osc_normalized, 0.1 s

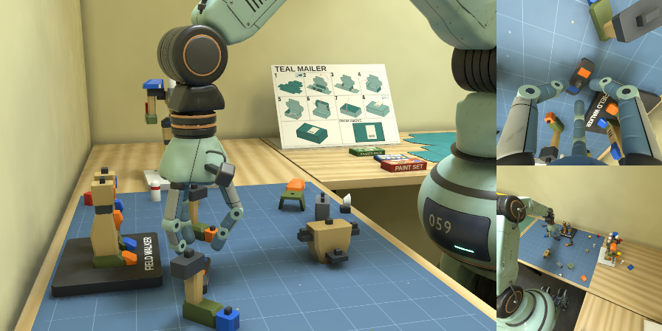R 548 -9 840, 0 0 -100, 89 -46 0, 37, tips 0 -26 147, 23 13 147, -23 14 147. Base. Camera 776 585 1099, -45 -86 -23, -89 46 0

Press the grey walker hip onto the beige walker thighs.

[0.002, -0.001, -0.037, 0.000, 0.000, 0.000, 0.47, 0.000, 0.000, 0.000, 0.000, 0.000, 0.000, 0.000, 0.000, 0.000, 0.000, 0.000, 0.000]
